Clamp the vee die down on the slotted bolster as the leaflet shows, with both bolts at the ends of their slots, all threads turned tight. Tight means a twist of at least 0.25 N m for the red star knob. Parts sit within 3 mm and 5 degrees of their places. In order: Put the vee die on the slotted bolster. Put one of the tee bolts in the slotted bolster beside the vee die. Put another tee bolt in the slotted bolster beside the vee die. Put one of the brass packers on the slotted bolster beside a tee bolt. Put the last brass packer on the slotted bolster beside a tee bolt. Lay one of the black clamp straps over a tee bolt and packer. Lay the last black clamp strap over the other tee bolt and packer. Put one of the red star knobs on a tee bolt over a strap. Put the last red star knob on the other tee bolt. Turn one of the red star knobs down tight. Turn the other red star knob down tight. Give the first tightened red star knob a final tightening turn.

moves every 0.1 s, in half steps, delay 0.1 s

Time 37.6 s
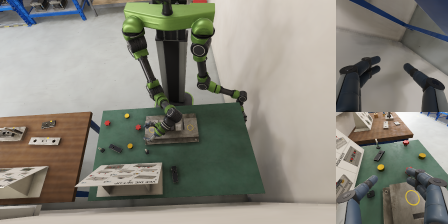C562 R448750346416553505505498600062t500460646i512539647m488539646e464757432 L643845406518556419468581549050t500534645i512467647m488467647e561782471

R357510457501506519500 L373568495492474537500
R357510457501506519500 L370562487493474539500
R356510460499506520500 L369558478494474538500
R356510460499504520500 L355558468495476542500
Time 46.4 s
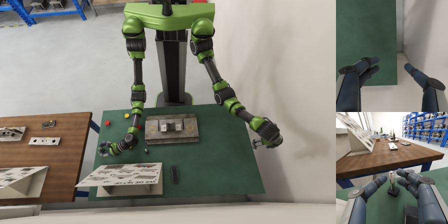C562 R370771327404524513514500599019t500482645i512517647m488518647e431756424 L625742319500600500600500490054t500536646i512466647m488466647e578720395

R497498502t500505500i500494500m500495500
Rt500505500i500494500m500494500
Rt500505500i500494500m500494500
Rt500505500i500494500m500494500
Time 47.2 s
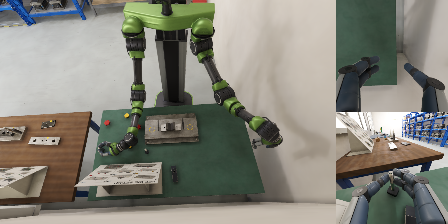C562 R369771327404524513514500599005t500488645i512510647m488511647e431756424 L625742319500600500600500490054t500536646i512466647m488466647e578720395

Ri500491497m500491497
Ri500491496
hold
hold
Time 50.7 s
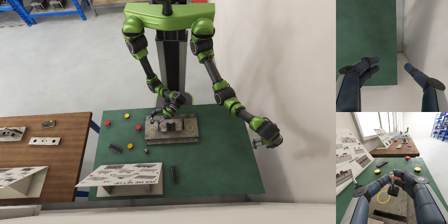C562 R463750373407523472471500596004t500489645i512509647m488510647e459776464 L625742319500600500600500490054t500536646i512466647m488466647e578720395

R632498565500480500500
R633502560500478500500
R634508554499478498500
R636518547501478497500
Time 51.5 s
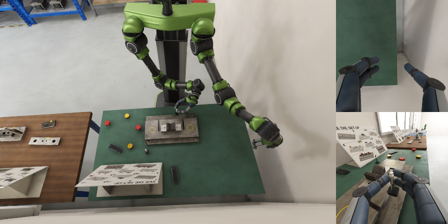C562 R506754390416524451450500587004t500489645i512509647m488510647e473773470 L625742320500600500600500490054t500536646i512466647m488466647e578720395

R529556507
R508540504
R499520503502498499500
hold
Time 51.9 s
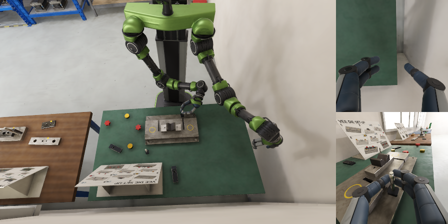C562 R514763391418524448446500584004t500489645i512509647m488510647e474773472 L625742319500600500600500490054t500536646i512466647m488466647e578720395

R499500503
hold
hold
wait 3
R498500497499506498500
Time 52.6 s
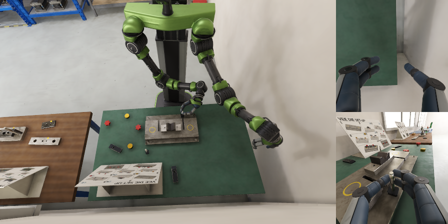C562 R514765391419524447446500584004t500489645i512509647m488510647e474773472 L625742319500600500600500490054t500536646i512466647m488466647e578720395

R499506488501516497500
R499508481499522496500
R501510477502524496500
R501506473502520496500
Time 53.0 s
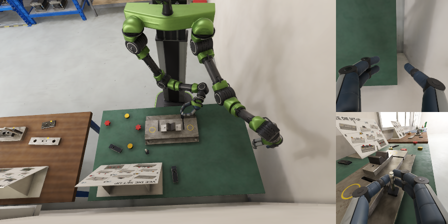C562 R514766389415525454453501588004t500489645i512509647m488510647e477771470 L625742320500600500600500490054t500536646i512466647m488466647e578720395

R500502468
R498500462
R500500457499502498500
R501498451
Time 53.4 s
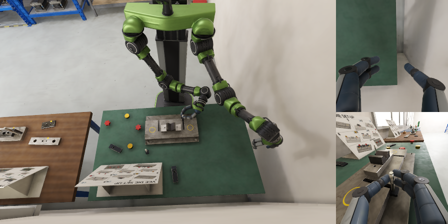C562 R514766384412527461459500591004t500489645i512509647m488510647e481767465 L625742319500600500600500490054t500536646i512466647m488466647e578720395

R500498447
R502498446
R500498444
R500498447
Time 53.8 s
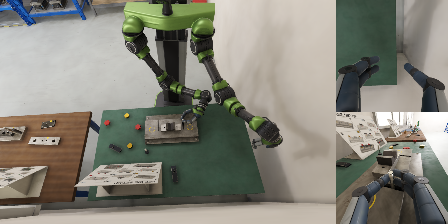C562 R515767375412527461460501591004t500489645i512509646m488510647e484764460 L625742319500600500600500490054t500536646i512466647m488466647e578720395

R501498451
R501498458
R499498467
R499498477
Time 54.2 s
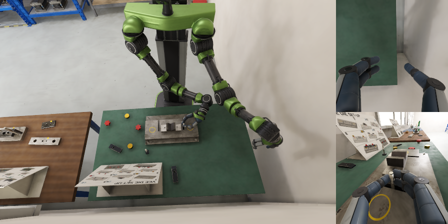C562 R515767367412527461460501591004t500489645i512509646m488510647e486760455 L625742319500600500600500490054t500536646i512466647m488466647e578720395

R498498487
hold
hold
hold
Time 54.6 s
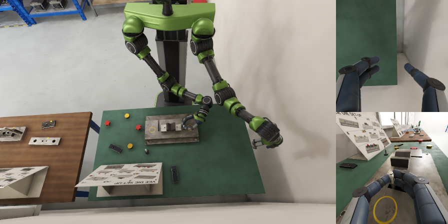C562 R515767365412527461459501591004t500489645i512509646m488510647e487759453 L625742320500600500600500490054t500536646i512466647m488466647e578720395

Rt500506498i500494498m500492497
Rt500502499i500498499m500497499
Rt500499500i500501500m500501500
Rt500498500i500502500m500502500
Rt500497500i500503500m500503500
Rt500496500i500504500m500504500
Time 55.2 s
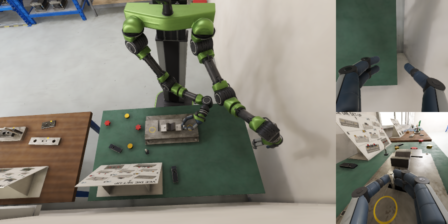C562 R515767365412527461459501591007t500487645i512511647m488512647e487759453 L625742319500600500600500490054t500536646i512466647m488466647e578720395

Rt500491500i500510500m500509500
hold
hold
hold
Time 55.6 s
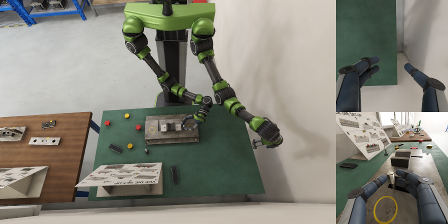C562 R515767364412527461459501591022t500480645i512518647m488519647e487759453 L625742319500600500600500490054t500536646i512466647m488466647e578720395

hold
hold
R501496504
R518486512
R536474521498498501500
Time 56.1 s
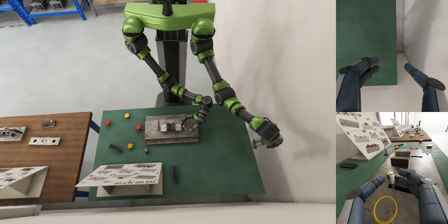C562 R515766365412527461459501591027t500477645i512521647m488522647e487759453 L625742319500600500600500490054t500536646i512466647m488466647e578720395

R541460535489490505500
R531454542478478507500
R513450540471470508500
R493448532466466506500
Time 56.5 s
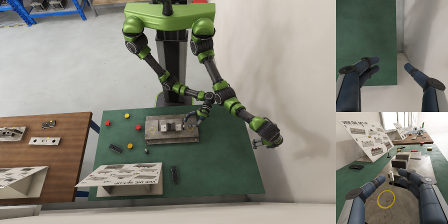C562 R521761369415522453453506588027t500477645i512521647m488522647e489759456 L625742319500600500600500490054t500536646i512466647m488466647e578720395

R476450519466464506500
R464456508466464506500
R455460494466462506500
R448462487466462506500
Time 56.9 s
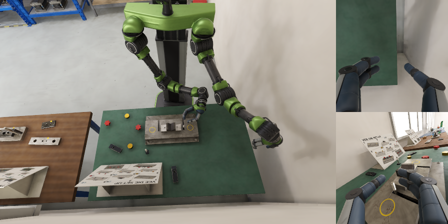C562 R519753371426509434436519575027t500477645i512521647m488522647e478769465 L625742320500600500600500490054t500536646i512466647m488466647e578720395

R440464480467460505500
R437466475468460507500
R432468471470460506500
R429470471471458508500
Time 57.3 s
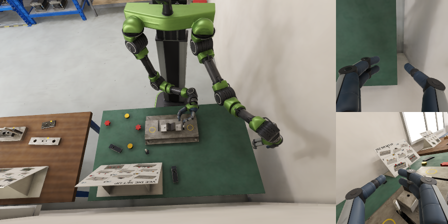C562 R510747367442494419421529554027t500477645i512521647m488522647e463777471 L625742319500600500600500490054t500536646i512466647m488466647e578720395

R425474469474456508500
R423476468478456507500
R418482464482454510500
R416486463487452509500
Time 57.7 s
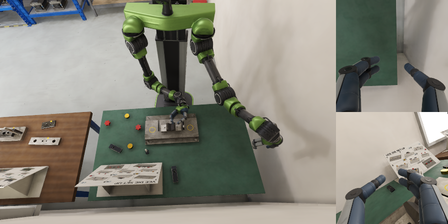C562 R499742361463481409410532530027t500477645i512521647m488522647e448781477 L625742319500600500600500490054t500536646i512466647m488466647e578720395

R414494462493452512500
R414500462497452514500
R414504462503452515500
R415504461507452517500
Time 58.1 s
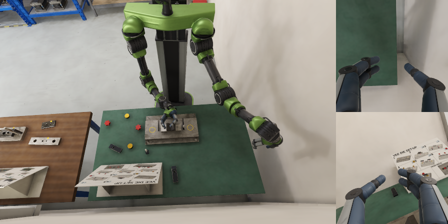C562 R486742354490476404404526504027t500477645i512521647m488522647e439783484 L625742320500600500600500490054t500536646i512466647m488466647e578720395

R415508461512454518500
R417512460514456520500
R419518459517458522500
R420520458517458522500
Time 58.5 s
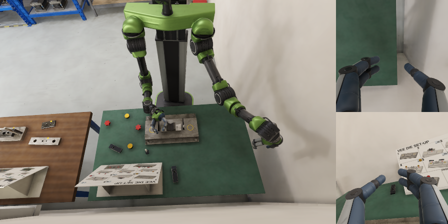C562 R473743347517482403404517480027t500477645i512521647m488522647e437783481 L625742320500600500600500490054t500536646i512466647m488466647e578720395

R421520459519460524500
R420522460519460524500
R421522462520460525500
R421524462521460524500
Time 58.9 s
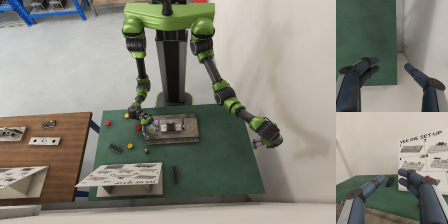C562 R461747340540495409409508460027t500477645i512521647m488522647e433780468 L625742319500600500600500490054t500536646i512466647m488466647e578720395

R424524463521462524500
R425526464522462526500
R429530464522462526500
R435534465521464524500
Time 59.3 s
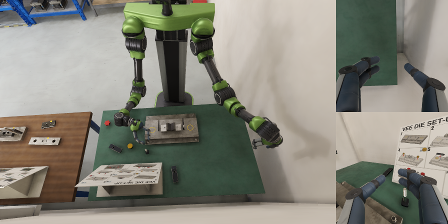C562 R450752334559512420419502441027t500477645i512521647m488522647e425774450 L625742319500600500600500490054t500536646i512466647m488466647e578720395

R458540471516474516500
R481540479
R498530489503494505500
hold
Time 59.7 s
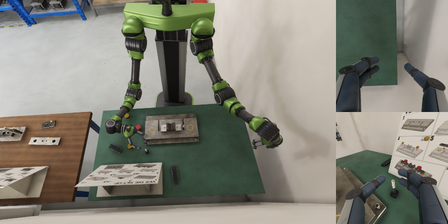C562 R443759329568523430428500431027t500477645i512521647m488522647e418765437 L625742319500600500600500490054t500536646i512466647m488466647e578720395

hold
hold
hold
R505514497
R514530493
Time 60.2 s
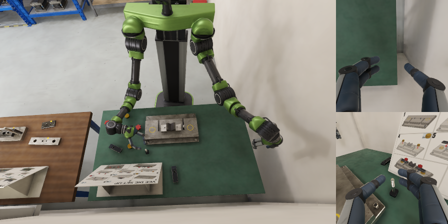C562 R444760329568524430428500430027t500477645i512521647m488522647e418764436 L625742319500600500600500490054t500536646i512466647m488466647e578720395

R518546488503502501500
R520552486
R515546487
R513538491500500500500
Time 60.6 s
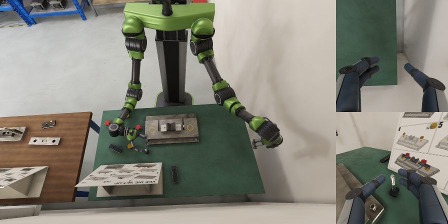C562 R447767326567525430428500431027t500477645i512521647m488522647e420764436 L625742319500600500600500490054t500536646i512466647m488466647e578720395

R508522494
hold
hold
hold
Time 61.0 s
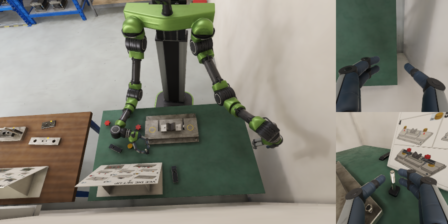C562 R448771325567525430428500431027t500477645i512521647m488522647e420764435 L625742319500600500600500490054t500536646i512466647m488466647e578720395

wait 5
R497498502t500504501i500494500m500494500
R496498501
Rt500505500m500494500
R496500501t500506500i500494500m500494500
Rt500506500i500494500m500494500
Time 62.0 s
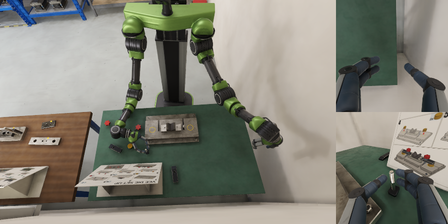C562 R448771325567525430428500431017t500482646i512516647m488516647e420764435 L625742319500600500600500490054t500536646i512466647m488466647e578720395

Rt500506500i500494500m500494500
Rt500506499i500494499m500493499
Ri500494499m500493499
Ri500497499m500497499
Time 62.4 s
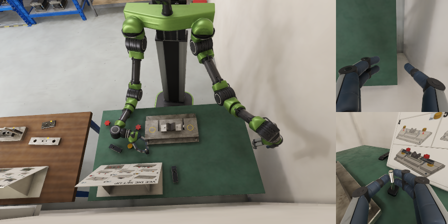C562 R447772325567525430428500431006t500487646i512510647m488510647e420764435 L625742319500600500600500490054t500536646i512466647m488466647e578720395

R499494503t500508497i500495498m500494497
R499474503t500512495i500492497m500492496
R503448508i500492496m500491496
R512422528497504499500t500512495i500491496m500491496
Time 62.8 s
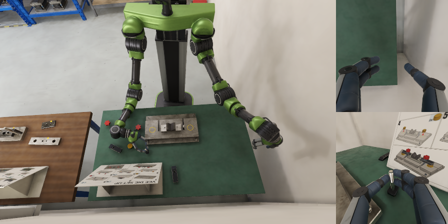C562 R447770325567525430428500431004t500488646i512510647m488510647e420764435 L625742319500600500600500490054t500536646i512466647m488466647e578720395

R521408556497506499500
R530412586496508498500
R536422609496510498500
R538442627496510498500
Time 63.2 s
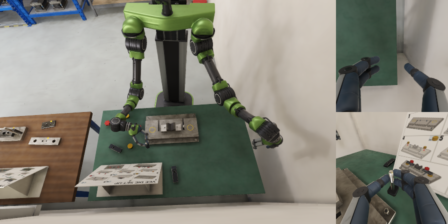C562 R451756334565524428426500433004t500488646i512509647m488510647e422768440 L625742319500600500600500490054t500536646i512466647m488466647e578720395

R539458635499510498500
R538470641499510498500
R538480641499510498500
R539488643499510498500
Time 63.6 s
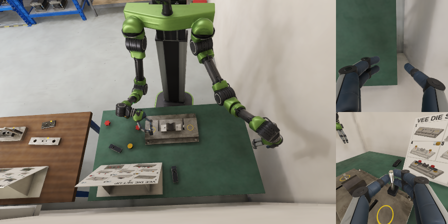C562 R457750355560523423421499438004t500488646i512509647m488510647e427777458 L625742320500600500600500490054t500536646i512466647m488466647e578720395

R539498643499510498500
R537516639499510498500
R533536630502508499500
R526558606503506501500
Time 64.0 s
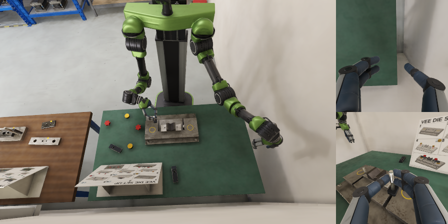C562 R463750377555523420418500443004t500488646i512509647m488510647e433783481 L625742320500600500600500490054t500536646i512466647m488466647e578720395

R519572577503504501500
R510572544
R505562521
R501542509
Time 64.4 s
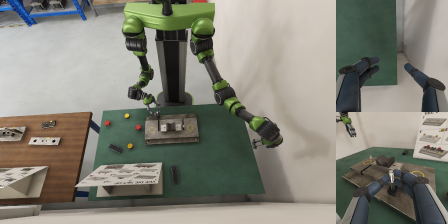C562 R466761389553524419416500446004t500488646i512509647m488510647e438782501 L625742320500600500600500490054t500536646i512466647m488466647e578720395

hold
hold
hold
hold
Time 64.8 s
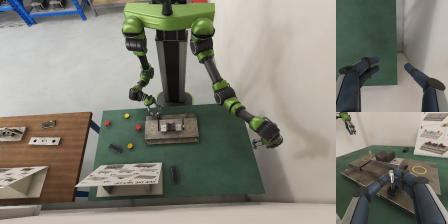C562 R467765390553524419416500445004t500488646i512509647m488510647e438782505 L625742320500600500600500490054t500536646i512466647m488466647e578720395

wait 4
R497500499
R498504494498502501500
R497508488497504502500
R499508484
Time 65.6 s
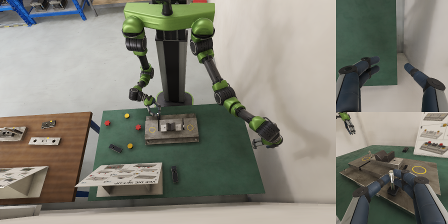C562 R467766389553524418416500446004t500488646i512509647m488510647e438782505 L625742320500600500600500490054t500536646i512466647m488466647e578720395

R500506478497504502500
R500504471
R500502464
R500500457500500500500
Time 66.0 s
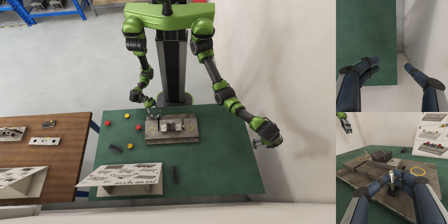C562 R467767385551524417415498447004t500488646i512510647m488509647e438782503 L625742320500600500600500490054t500536646i512466647m488466647e578720395

R501498451
R500498447
R502498446
R502498446
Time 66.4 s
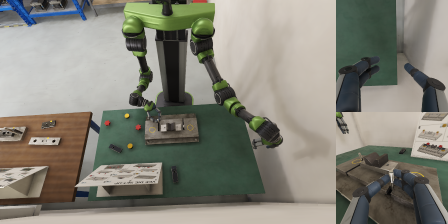C562 R467767377551524417415498447004t500488646i512510647m488509647e436783495 L625742319500600500600500490054t500536646i512466647m488466647e578720395

R501498448
R501498451
R501498458
R499498467
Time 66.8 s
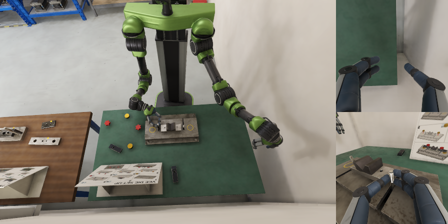C562 R468767368551524417415498447004t500488646i512510647m488509647e435783486 L625742319500600500600500490054t500536646i512466647m488466647e578720395

R499498477
R498498487
hold
hold
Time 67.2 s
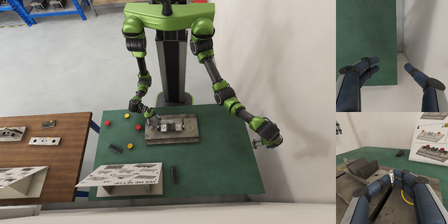C562 R468767364551524417415498447004t500488646i512510647m488509647e434783482 L625742319500600500600500490054t500536646i512466647m488466647e578720395

hold
Rt500509496i500493497m500493497
Rt500503499i500498499m500498499
Rt500499500i500501500m500501500
Rt500498500i500502500m500502500
Rt500497500i500503500m500503500
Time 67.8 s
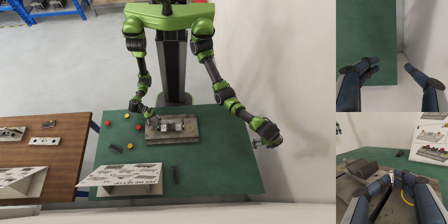C562 R468767364551524417415498447006t500488646i512511647m488510647e434783481 L625742320500600500600500490054t500536646i512466647m488466647e578720395

Rt500496500i500504500m500504500
Rt500488500i500512500m500512500
Rt500482500i500519500m500519500
Rt500484500i500517500m500518500
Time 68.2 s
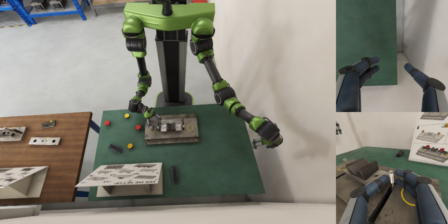C562 R468767364551524417415498447016t500482646i512516647m488515647e434783481 L625742320500600500600500490054t500536646i512466647m488466647e578720395

hold
hold
hold
hold
